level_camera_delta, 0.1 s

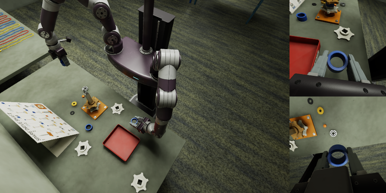R -507 686 674, 0 100 -1, -80 1 60, 47. L -35 907 349, -67 56 49, 59 1 81, 47. Base. Camera 1001, 4 85 52, 100 -4 0

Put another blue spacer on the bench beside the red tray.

R500500500500500500490 L534534485499500499490
